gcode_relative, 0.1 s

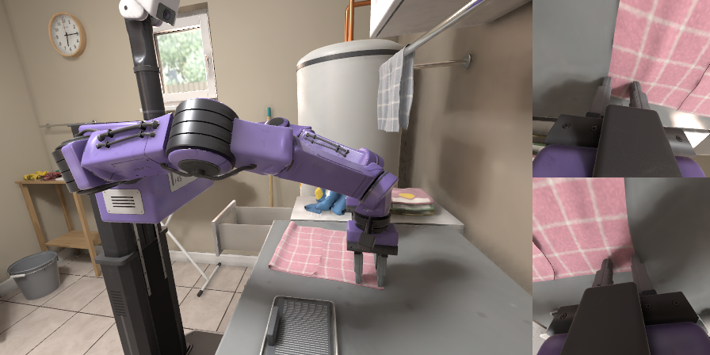R 610 -139 864, 0 0 -100, 100 -9 0, 33. L 629 65 864, 0 0 -100, -100 8 0, 33. Base. Camera 508 -629 1222, -22 94 -25, 98 21 -6

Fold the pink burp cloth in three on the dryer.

T2 G91 G1 X0.0 Y0.0 Z0.0 A-0.1 B0.1 C0.0 S33.0
